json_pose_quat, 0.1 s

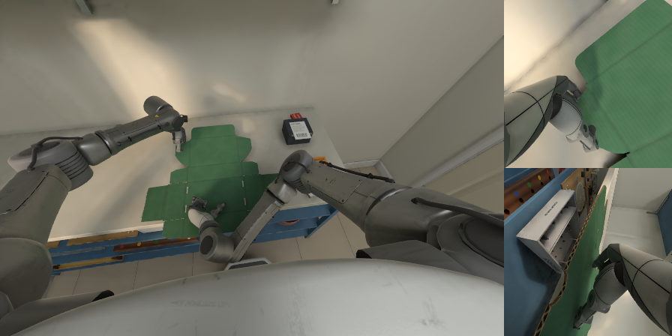R 425 127 805, 81 -29 -51, 34 94 1, 75, tips 9 -11 133, 11 112 134, 6 47 80, -11 43 71. L 706 239 829, -47 0 -88, -88 0 47, 29, tips 15 -20 122, 16 -83 124, 6 -47 81, -11 -44 72. Base. Head -8 56. Camera 122 -10 1480, 55 -8 -83, -14 -99 0
{"right": {"position": [0.425, 0.127, 0.805], "rotation": [0.487, 0.155, 0.856, -0.081], "gripper": 0.075, "thumb": [0.009, -0.011, 0.133], "index": [0.011, 0.112, 0.134], "middle": [0.006, 0.047, 0.080], "ring": [-0.011, 0.043, 0.071]}, "left": {"position": [0.706, 0.239, 0.829], "rotation": [0.170, 0.685, -0.688, -0.170], "gripper": 0.029, "thumb": [0.015, -0.020, 0.122], "index": [0.016, -0.083, 0.124], "middle": [0.006, -0.047, 0.081], "ring": [-0.011, -0.044, 0.072]}, "base": [0.000, 0.000, 0.000], "head": [-0.140, 0.979]}

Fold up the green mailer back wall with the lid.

{"right": {"position": [0.425, 0.125, 0.793], "rotation": [0.477, 0.155, 0.861, -0.086], "gripper": 0.074, "thumb": [0.009, -0.010, 0.133], "index": [0.018, 0.113, 0.135]}, "left": {"position": [0.708, 0.239, 0.828], "rotation": [0.171, 0.684, -0.688, -0.170], "gripper": 0.028, "index": [0.016, -0.082, 0.123]}, "head": [-0.140, 0.976]}
